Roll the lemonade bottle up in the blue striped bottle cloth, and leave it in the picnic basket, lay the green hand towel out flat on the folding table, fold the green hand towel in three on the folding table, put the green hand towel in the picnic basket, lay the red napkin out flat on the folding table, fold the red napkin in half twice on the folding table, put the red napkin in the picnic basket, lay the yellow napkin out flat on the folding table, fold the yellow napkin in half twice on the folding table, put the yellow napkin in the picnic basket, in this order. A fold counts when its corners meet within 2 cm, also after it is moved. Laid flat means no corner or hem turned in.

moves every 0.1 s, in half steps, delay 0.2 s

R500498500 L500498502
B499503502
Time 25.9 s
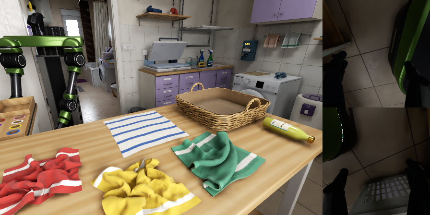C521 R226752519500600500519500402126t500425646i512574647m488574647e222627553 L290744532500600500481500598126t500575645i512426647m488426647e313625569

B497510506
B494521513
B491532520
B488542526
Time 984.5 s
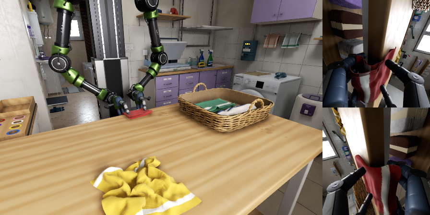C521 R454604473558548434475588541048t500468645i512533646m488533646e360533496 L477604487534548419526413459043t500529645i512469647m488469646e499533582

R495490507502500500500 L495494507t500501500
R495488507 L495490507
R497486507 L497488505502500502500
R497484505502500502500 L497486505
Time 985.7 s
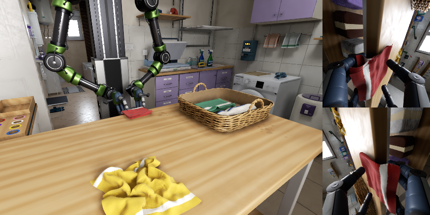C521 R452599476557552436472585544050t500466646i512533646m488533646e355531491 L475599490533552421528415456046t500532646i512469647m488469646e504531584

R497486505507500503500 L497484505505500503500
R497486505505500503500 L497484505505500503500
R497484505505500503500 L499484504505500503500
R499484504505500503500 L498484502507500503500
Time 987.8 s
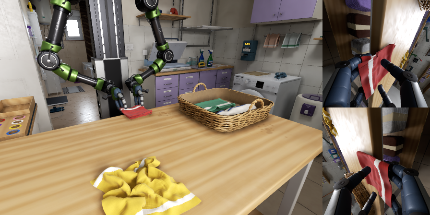C521 R450596480552564443466577555023t500480646i512520647m488520647e351528486 L472597494528564428534424445020t500518646i512482647m488480646e510529585

R497504505507500505500t500505500i500495500m500495500 L497504505505500503500t500495500i500505500m500504500
R497504505t500505500i500495500m500495500 L497504505505500503500t500495500i500505500m500504500
R497504505505500503500t500505500i500495500m500495500 L497504505507500503500t500495500i500505500m500504500
R497506507505500503500t500506500i500494500m500495500 L497506505507500503500t500495500i500505500m500504500
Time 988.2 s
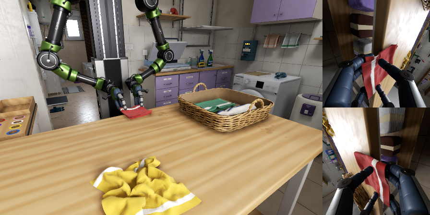C521 R449597481551566445464574557011t500486646i512514647m488514647e351528485 L471598495527566430535425443009t500512646i512488647m488484646e511529585

R497506507507500503500t500506500i500494500m500495500 L497506505507500503500t500495500i500506500m500504500
R499504506507500503500t500506500i500494500m500495500 L497504505505500503500t500495500i500506500m500504501
R497504505t500506500i500494500m500495500 L497504505t500494499i500507499m500505500
R497504505t500507499i500493499m500494499 Lt500497499i500508499m500506500
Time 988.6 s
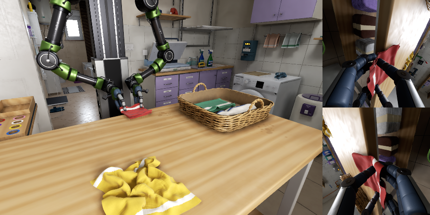C521 R448598482550569447463572559000t500492646i512508647m488509647e350528485 L471598496526569432536428441001t500508646i512492648m488488647e511529585

R497504505t500503499i500492499m500493499 Li500504498m500507499
Ri500495498m500493499 Lm500507499
Rt500507497i500494497m500496498 L500500502m500507499
Rt500514494i500490495m500492496 Lm500508499
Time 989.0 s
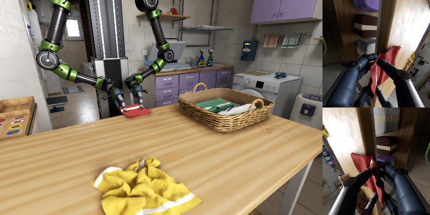C521 R448599482549570448463571560000t500492648i512507649m488507648e350527485 L471599496526570433537429440000t500509647i512493648m488491648e511529585

Rt500519491i500486494m500488494 Lt500493497i500506498m500504498
Rt500520489i500484492m500486493 Lt500487494i500510496m500508496
Lt500482491i500514494m500512493
Rt500519490 Lt500480490i500515493m500514493
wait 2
R500490498500500502500 L502490498502500502500
R501480496503500504500 L503480495505500503500
R505472493505500503500 L505470493505500503500
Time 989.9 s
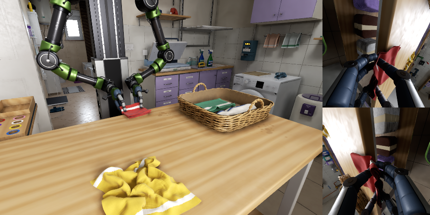C521 R448599482549570448463571560000t500493647i512506648m488506647e351528484 L471599497525570433537429440000t500508647i512494648m488493647e511528585

R507466491507500503500 L507466493505500503500
R506464487507500503500 L508464488507500503500
R508462485507500505500 L508460487507500505500
R509458482509500505500 L511458482509500507500
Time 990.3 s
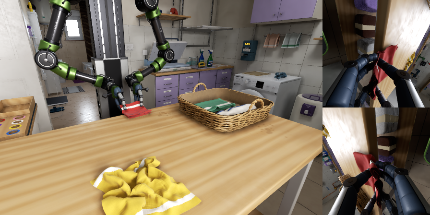C521 R449595482548572450461569561000t500493647i512506648m488506647e348527486 L471596496524572435538431438000t500508647i512494648m488493647e512527588

R513456480511500506500 L513456480511500506500
R514452475513500508500 L516452475512500508500
R518450473513500508500 L518450473513500508500
R519448470513500508500 L519448470513500508500
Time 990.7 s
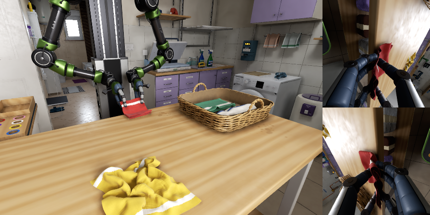C521 R450589479546576453459565565000t500493647i512506648m488506647e343525490 L473589493522576438540436435000t500508647i512494648m488493647e510526594

R521446468513500508500 L521446468513500508500
R522444464513500508500 L523442466514500510500
R524440462514500510500 L524440462514500510500
R525438457516500510500 L528438459516500512500
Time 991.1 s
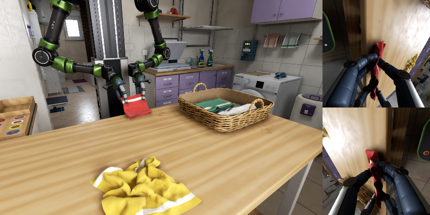C521 R453582474542581459456557570000t500493647i512506648m488506647e339524500 L476582489519581445543443430000t500508647i512494648m488493647e504526601

R527434455518500511500 L529436455516500512500
R529432453520500511500 L531432452518500511500
R532430450520500511500 L532430450518500511500
R532430448518498511500 L532430450520500511500
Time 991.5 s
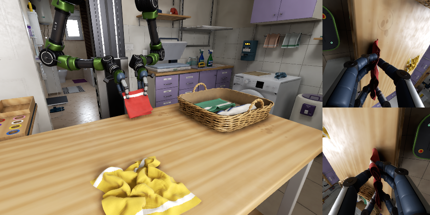C521 R457573468537587467454548574000t500493647i512506648m488506647e343526511 L479573482513587452547452426000t500508647i512494648m488493647e494527603

R532430448518498513500 L534428448520500511500
R532426446518498511500 L534428448518502511500
R534424446516500512500 L534424446516502510500
R534422446516500510500 L534424446516502510500
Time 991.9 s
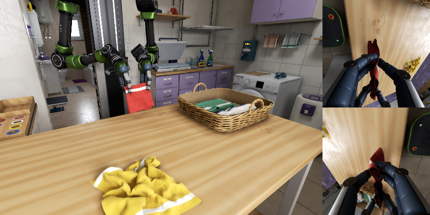C521 R462562461531592476451537579000t500493647i512506648m488506647e356531516 L484562475508592462550463421000t500508647i512494648m488493647e484532594

R534422446514500510500 L536422445516500510500
R534424446514498510500 L536424445516500510500
R533426444513500508500 L536426445513500508500
R533430444512500508500 L534428446511500506500
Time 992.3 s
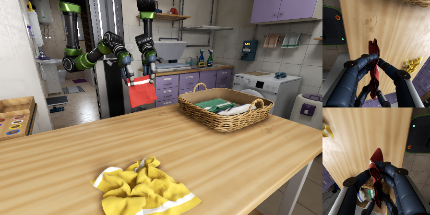C521 R467550452526595485449527582000t500493647i512506648m488506647e373536512 L490550466502595470551473418000t500508647i512494648m488493647e479536576

R532434448509500507500 L532434450509500505500
R522452464 L523452466
L513472482
hold
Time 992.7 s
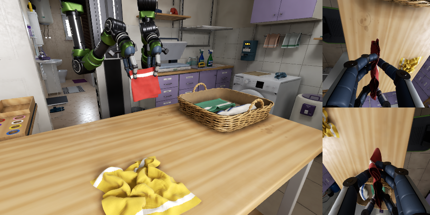C521 R473539443522597492448519583000t500493647i512506648m488506647e391537502 L495539457498597477552481417000t500508647i512494648m488493647e480536556

hold
hold
hold
hold
